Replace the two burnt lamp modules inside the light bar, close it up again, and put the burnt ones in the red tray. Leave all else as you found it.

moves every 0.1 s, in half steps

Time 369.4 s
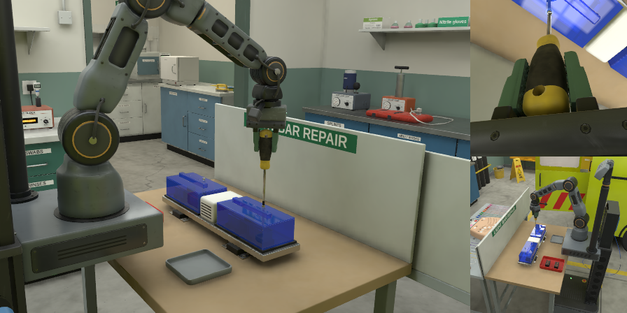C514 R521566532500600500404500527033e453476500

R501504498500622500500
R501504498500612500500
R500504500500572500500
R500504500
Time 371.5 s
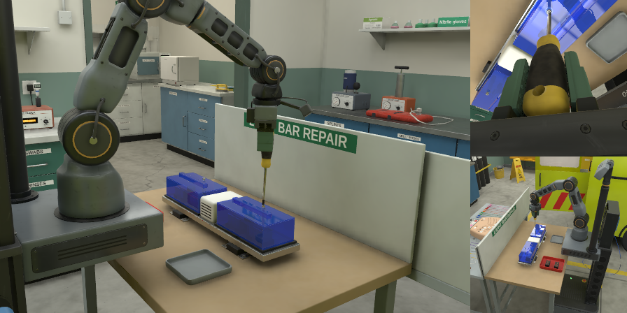C514 R520565532500600500491500400033e452476500

R500500500501382498500
R498500499500380500500
R499500497498380499500
R499500497498382499500
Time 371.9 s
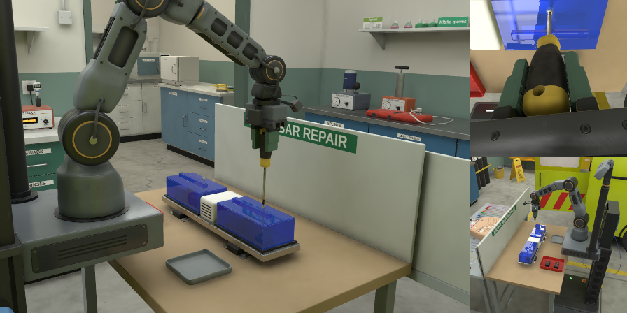C514 R520565532500600500578500437033e452476500

R498498499500382500500
R500498500500380500500
R501500498500380500500
R501500498498382499500
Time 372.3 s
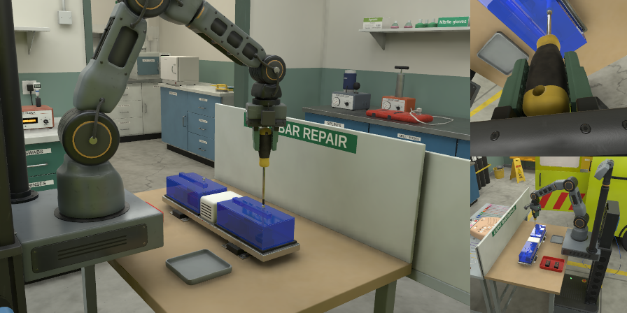C514 R520565532500600500600500509033e452476500

R501500498501390498500
R500506500501430498500
R500510500500482500500
R500508500500544500500
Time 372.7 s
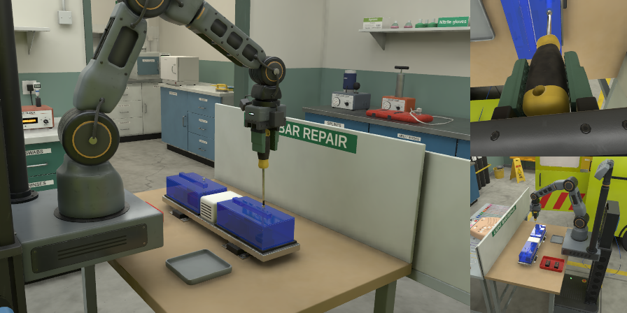C514 R520566532500600500575500566033e452476500

R500504500500592500500
R500504500500614500500
R499504502500618500500
R499504502500620500500
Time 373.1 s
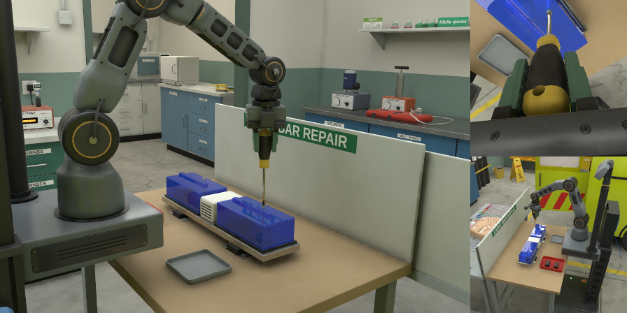C514 R520566532500600500600500497033e452476500

R502504501500622500500
R502504501502620501500
R502504501502620501500
R502504501500620500500
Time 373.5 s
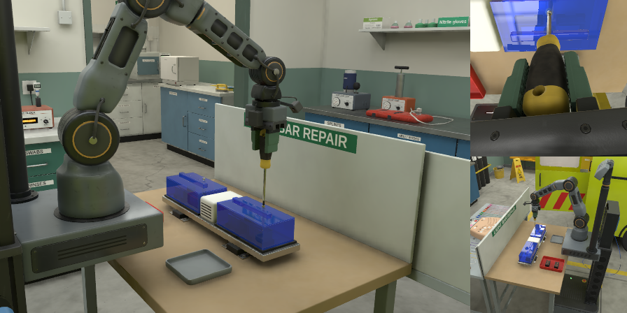C514 R520566532500600500570500429033e453476500

R502504501500620500500
R502504501500620500500
R502504501502622501500
R503504499500620500500
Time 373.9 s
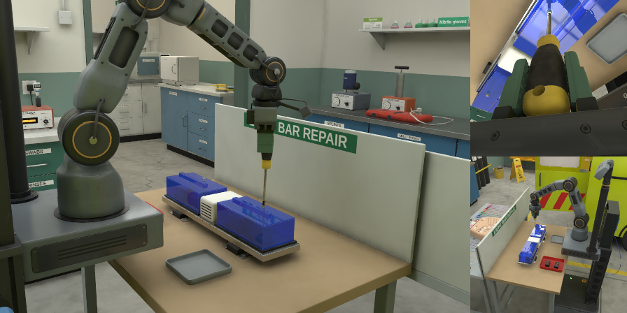C514 R521566532500600500479500402033e453476500

R501504498500620500500
R501504498500620500500
R501504498500620500500
R501504498500620500500
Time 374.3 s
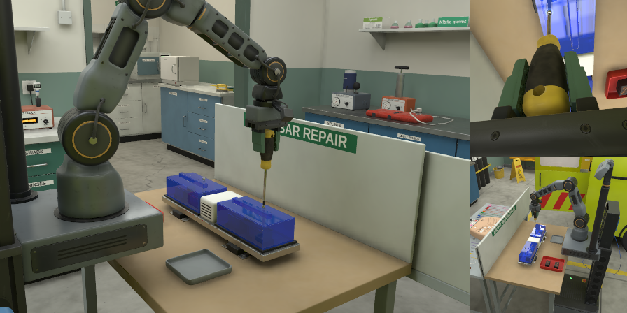C514 R521566532500600500412500452033e453476500

R501504498500622500500
R501504498500622500500
R501504498500620500500
R499504497500620500500
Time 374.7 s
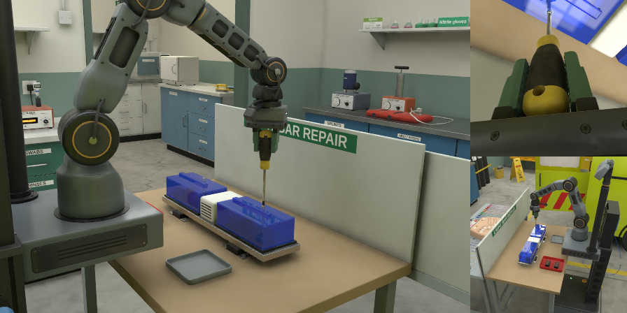C514 R521566532500600500407500537033e453476500

R499504497500612500500
R500504500500572500500
R500504500500530500500
hold
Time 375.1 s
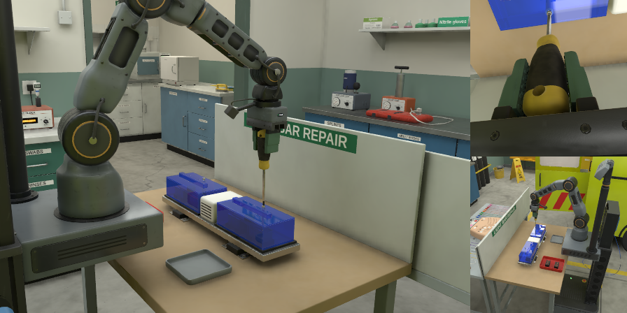C514 R521566532500600500439500579033e453476500

hold
R500498500500504500500
R500494500500498500500
R500494500500456500500
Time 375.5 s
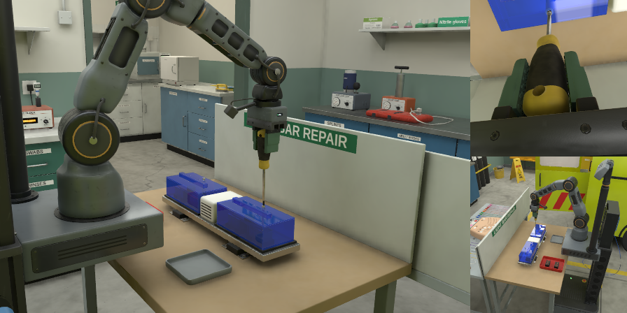C514 R521565532500600500439500579033e453476500

R502496501500410500500
R502498501500386500500
R501500503500382500500
R499500502500382500500
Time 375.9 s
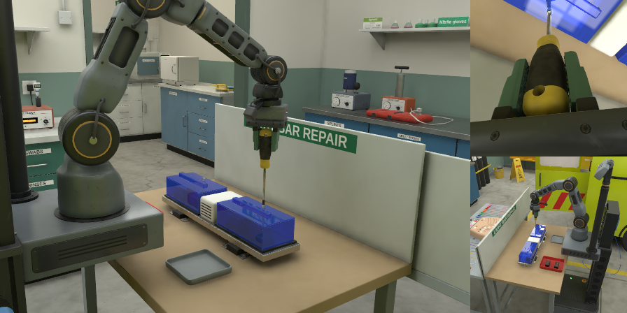C514 R521565532500600500404500527033e453476500

R499500502500382500500
R500498500501382498500
R500498500501380498500
R499500502500380500500
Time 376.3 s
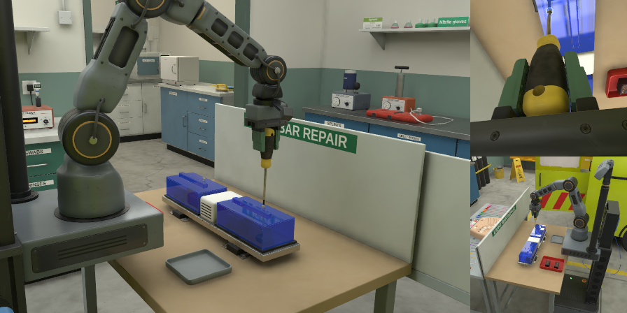C514 R521565532500600500417500444033e453476500

R499500502498382499500
R497500501498382499500
R498498499500380500500
R498500499500380500500
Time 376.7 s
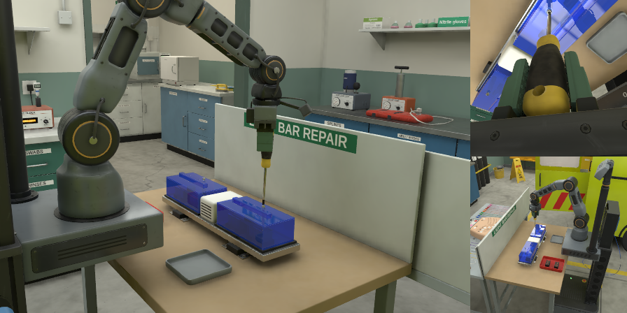C514 R520565532500600500502500400033e452476500

R498500499500382500500
R498500499498382499500
R498500499500380500500
R501500498500380500500
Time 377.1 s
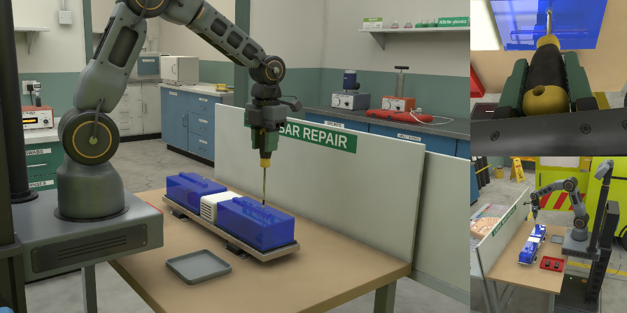C514 R520565532500600500578500437033e452476500

R501500498500382500500
R499500497498382499500
R499500497501382498500
R501498498501380498500
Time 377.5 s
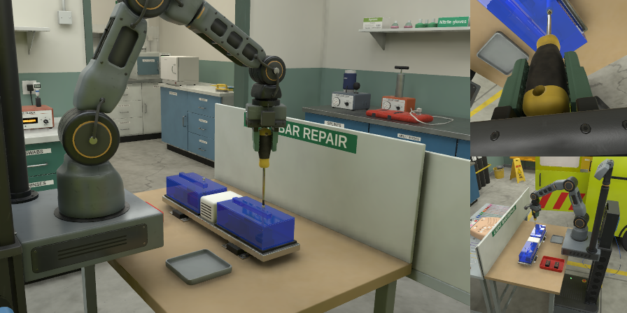C514 R520565532500600500598500519033e452476500

R501500498500388500500
R500504500498430499500
R500510500500482500500
R500508500500544500500
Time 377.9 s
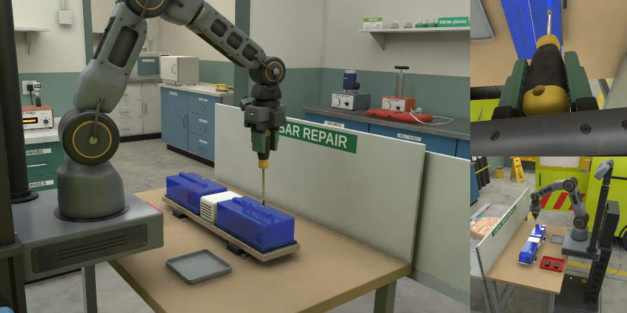C514 R520566532500600500576500565033e452476500

R500504500500592500500
R499504502500614500500
R499504502500620500500
R500504500500620500500
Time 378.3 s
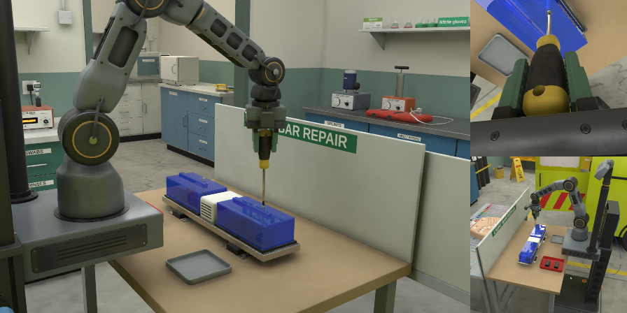C514 R520566532501600500600499496033e452476500

R502504501501620503500
R502504501502620501500
R501504503500620500500
R499504502500620500500
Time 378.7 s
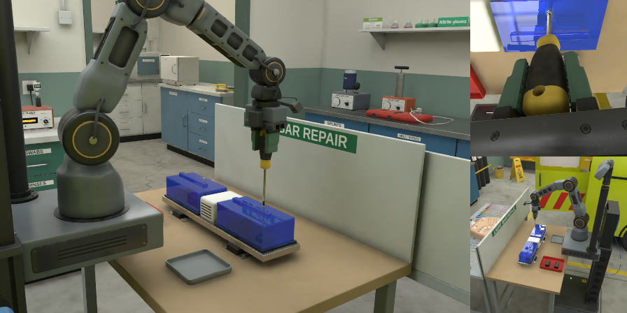C514 R520566532500600500562500421033e453476500

R502504501500620500500
R502504501502620501500
R503504499502622501500
R503504499500622500500
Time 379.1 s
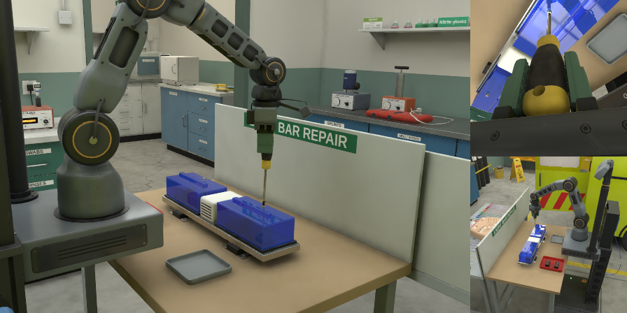C514 R521566532500600500480500402033e453476500

R502504501500620500500
R500504500500620500500
R501504498500620500500
R501504498502620501500
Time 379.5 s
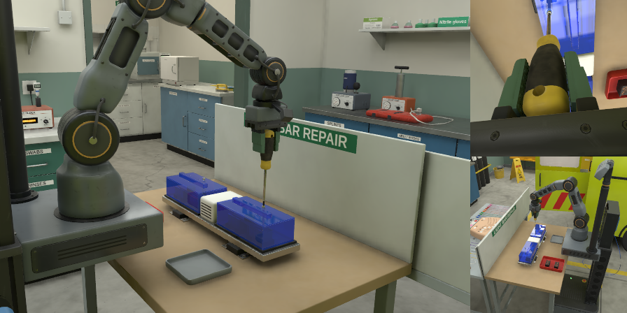C514 R521566532500600500412500453033e453476500

R501504498500620500500
R501504498500620500500
R501504498500620500500
R499504497500622500500
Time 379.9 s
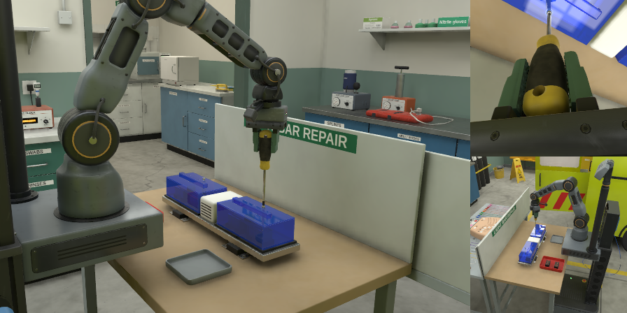C514 R521566532500600500407500537033e453476500

R498504499500614500500
R500504500500572500500
R500504500500528500500
hold
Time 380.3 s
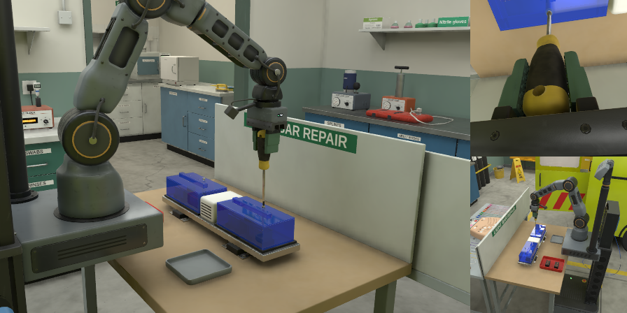C514 R521566532500600500439500579033e453476500

hold
R500500500500504500500
R500494500500498500500
R500494500500456500500
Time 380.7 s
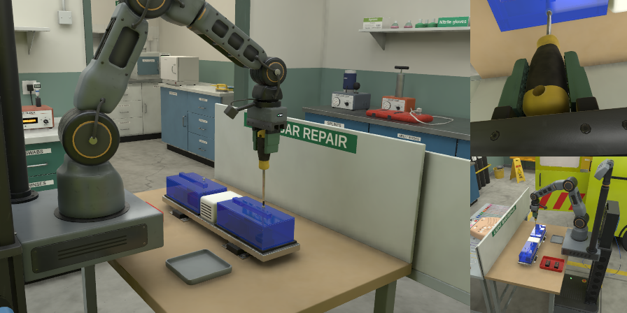C514 R521566532500600500439500579033e453476500

R502496501500410500500
R502500501500388500500
R501500503500382500500
R499498502500380500500
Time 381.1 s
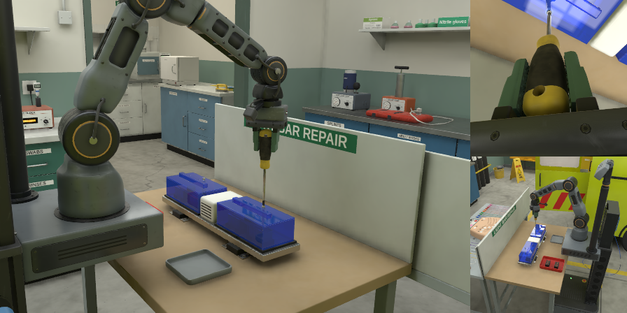C514 R521565532500600500401500516033e453476500

R499498502500382500500
R500500500501382498500
R500500500501382498500
R497498501500380500500
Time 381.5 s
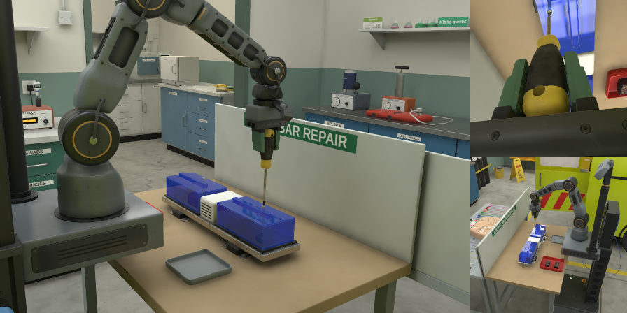C514 R521565532500600500417500444033e453476500

R497498501498380499500
R499500502498380499500
R498500499500382500500
R498500499500382500500
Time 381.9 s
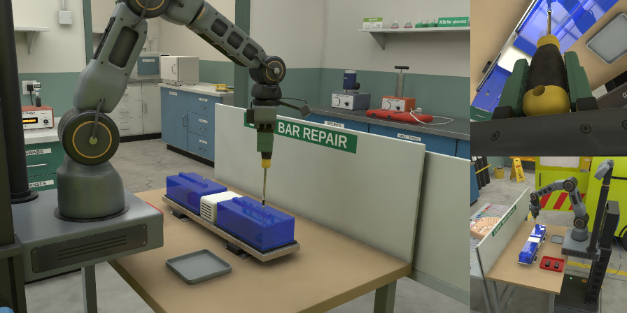C514 R520565532500600500502500400033e452476500

R498500499500380500500
R498500499498380499500
R501500498498382499500
R501500498500382500500
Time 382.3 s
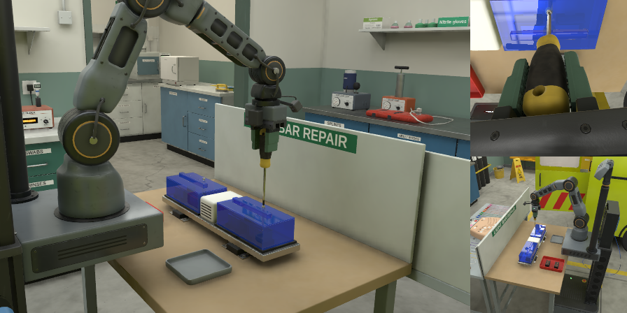C514 R520565532500600500571500429033e452476500

R499500497500382500500
R499500497500380500500
R501498498500380500500
R501498498500382500500
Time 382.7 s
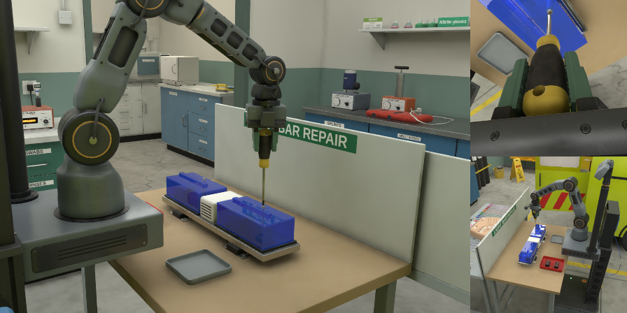C514 R520565532500600500598500520033e452476500

R501500498501390498500
R500506500501430498500
R500510500500482500500
R500508500500544500500
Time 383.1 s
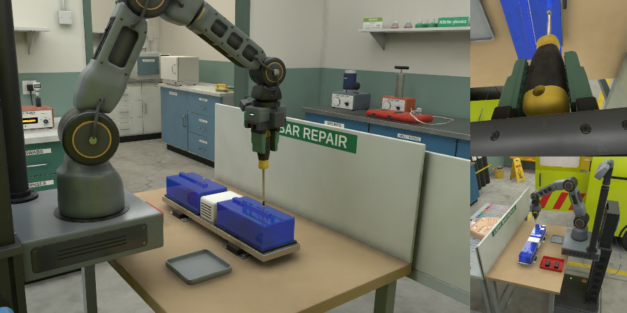C514 R520566532500600500576500565033e453476500

R499504502500592500500
R499506502500614500500
R499506502499618502500
R500506500502620501500
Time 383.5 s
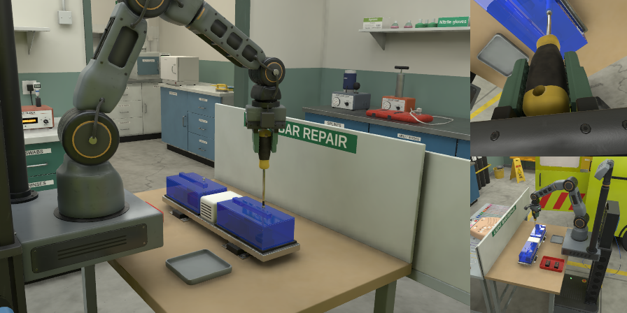C514 R520566532500600500600500497033e453476500

R500504500502620501500
R501506503499622502500
R501506503499622502500
R500506500500620500500
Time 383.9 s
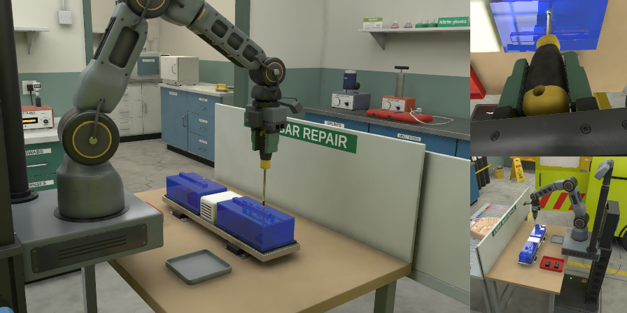C514 R520566532500600500570500428033e453476500

R500504500502620501500
R502504501502620501500
R502506501499620502500
R502506501500620500500
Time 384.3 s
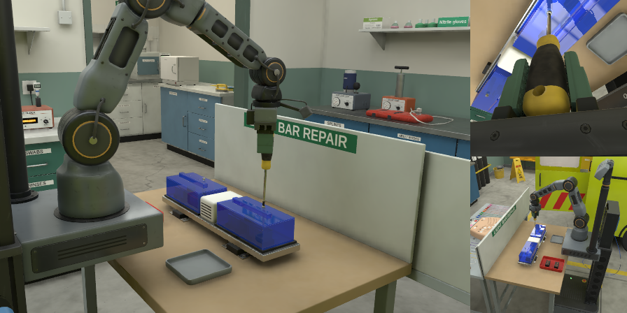C514 R521566532500600500480500402033e453476500

R500506500502622501500
R501506498502622501500
R501506498500620500500
R500506500500620500500
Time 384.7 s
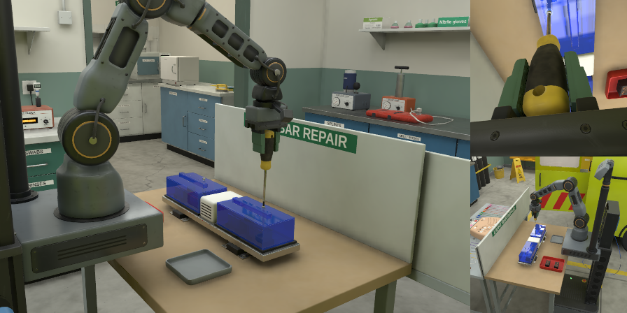C514 R521566532500600500412500453033e453476500

R501506498500620500500
R501506498502620501500
R501506498502620501500
R500506500500622500500
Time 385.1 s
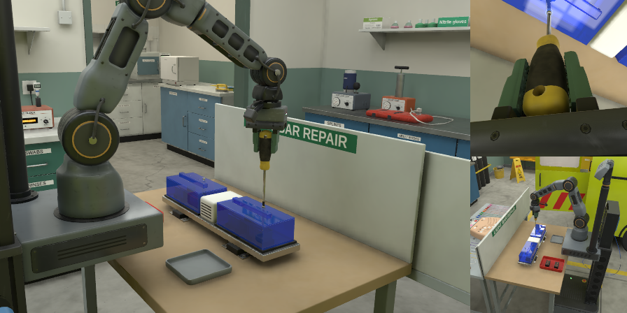C514 R521566532500600500403500526033e453476500

R500506500500614500500
R500506500500572500500
R501504498500528500500
hold
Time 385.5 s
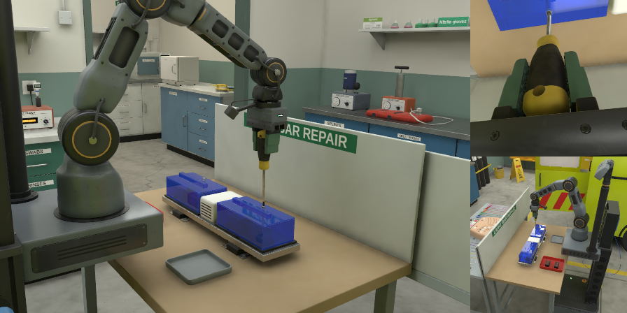C514 R521566532500600500439500579033e453476500

hold
R500500500500504500500
R500494500500500500500
R500494500500458500500
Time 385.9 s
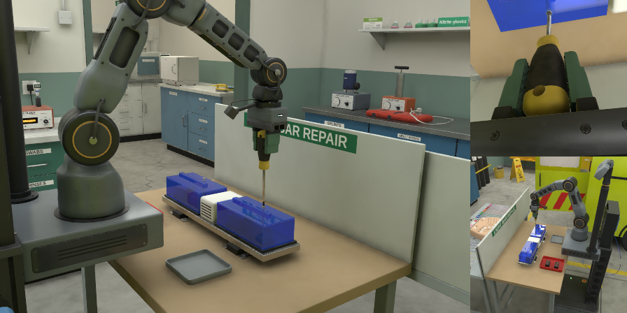C514 R521566532500600500439500579033e453476500

R500496500500410500500
R501498503500386500500
R501498503501382498500
R499498502501382498500
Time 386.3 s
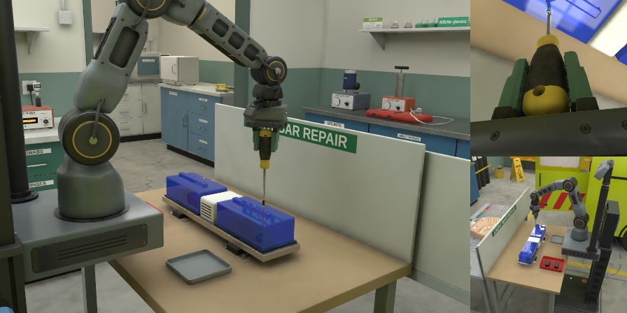C514 R521565532500600500401500516033e453476500

R499500502500380500500
R499500502498380499500
R500500500498382499500
R498500499500382500500
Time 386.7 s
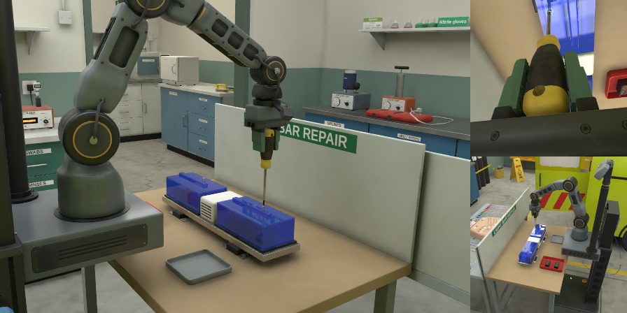C514 R521565532500600500418500443033e453476500

R497500501500380500500
R499500502500380500500
R498498499500382500500
R498500499500382500500
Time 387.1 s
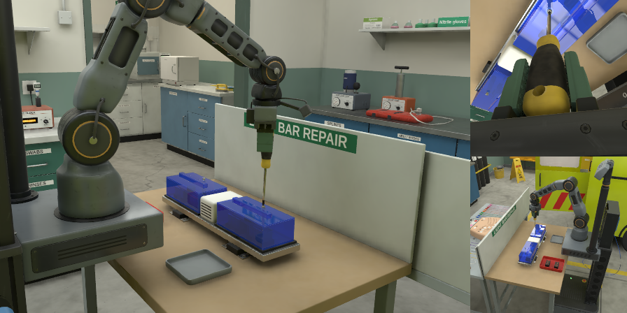C514 R520565532500600500502500400033e453476500

R498500499500380500500
R498500499498380499500
R499500497498382499500
R501500498500382500500
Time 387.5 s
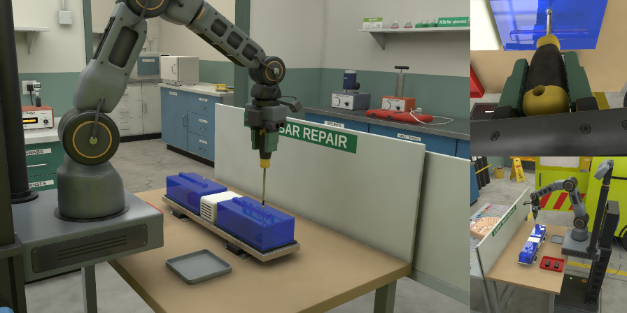C514 R520565532500600499578500437033e452476500

R501500498500380500500
R501500498500380500500
R499498497500382500500
R501498498500382500500
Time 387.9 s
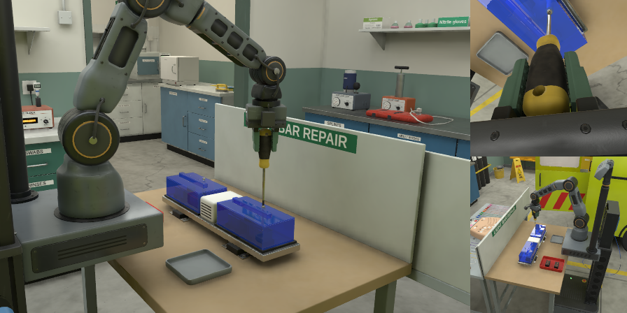C514 R520565532500600500598500520033e452476500

R501500498501388498500
R500506500501430498500
R500510500500482500500
R500508500500544500500
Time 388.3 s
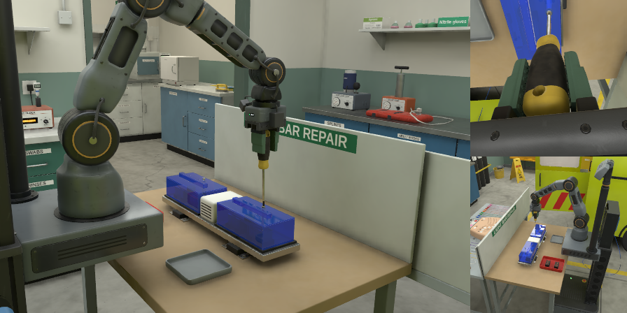C514 R520566531500600500575500566033e453476500

R500504500500592500500
R499504502499614502500
R499504502499620502500
R499504502500620500500
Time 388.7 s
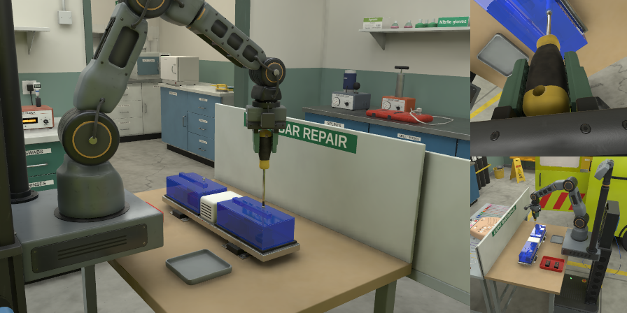C514 R520566532500600500600500497033e453476500

R499504502500620500500
R500504500501620503500
R502504501501622503500
R500504500500620500500
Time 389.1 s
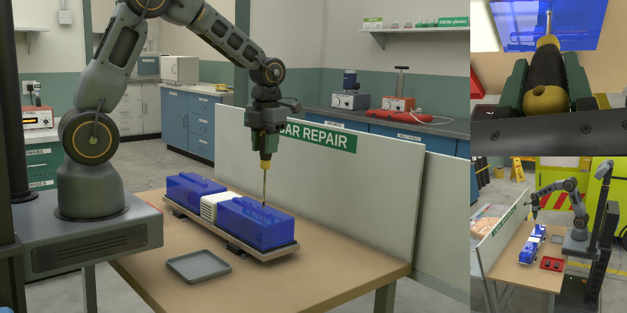C514 R520566532500600500570500429033e453476500

R499504502500620500500
R502504501500620500500
R502504501502620501500
R502504501502620501500
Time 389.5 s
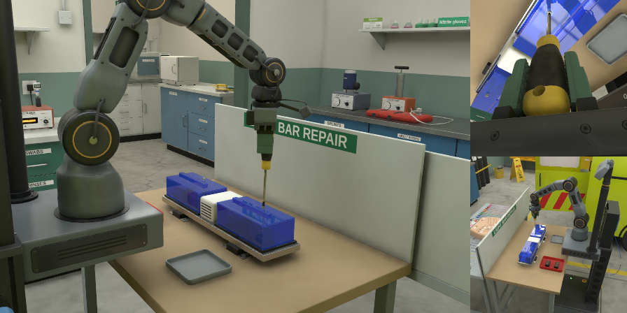C514 R521566532500600500491500400033e453476500

R500504500502620501500
R502504501502622501500
R501504498502622501500
R501504498500620500500
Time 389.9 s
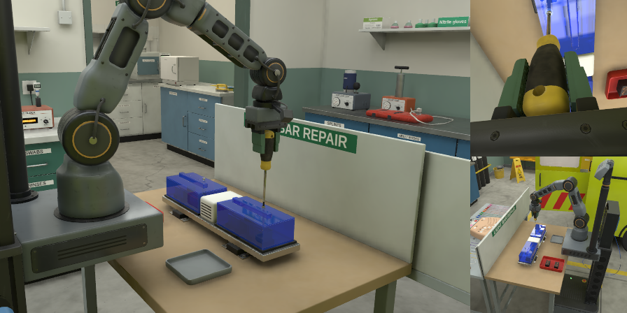C514 R521566532500600500418500443033e453476500

R500504500500620500500
R500504500500620500500
R501504498502620501500
R501504498502620501500
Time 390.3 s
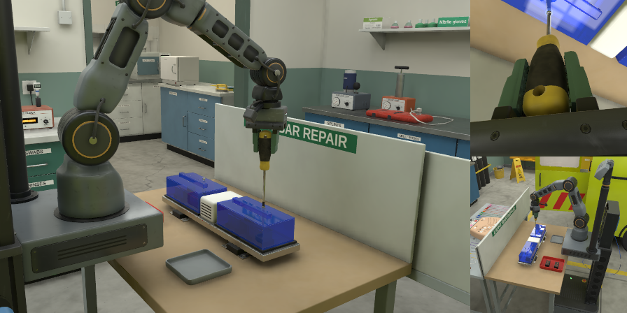C514 R521566532500600500407500537033e453476500

R501504498500612500500
R500504500500572500500
R500504500500530500500
hold
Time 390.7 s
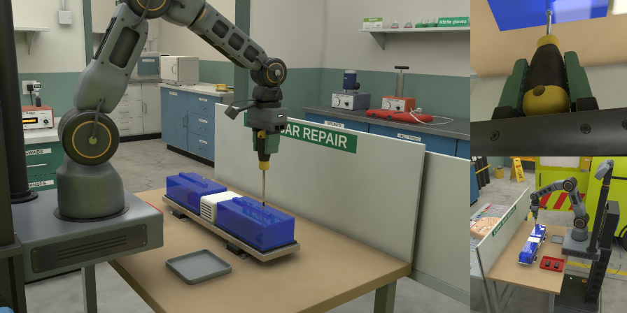C514 R521566532500600500439500579033e453476500

hold
R500498500500504500500
R500494500500498500500
R500494500500456500500
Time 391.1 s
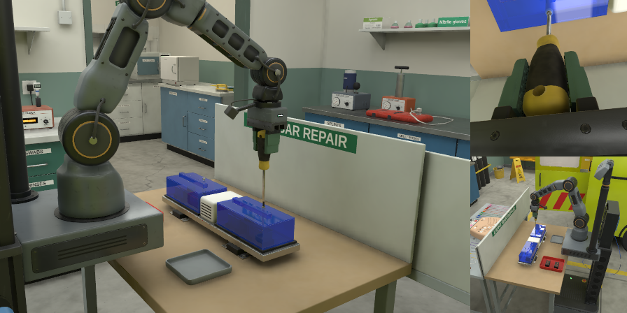C514 R521566532500600500439500579033e453476500

R500496500500410500500
R501498503501386498500
R501500503501382498500
R499500502500382500500
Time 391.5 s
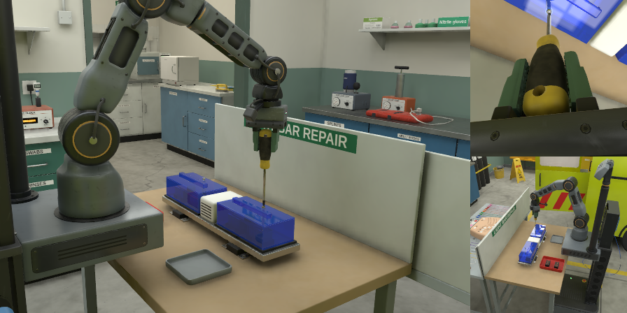C514 R521566532500600500401500516033e453476500

R499500502498382499500
R499498502498382499500
R497498501500382500500
R498500499500380500500
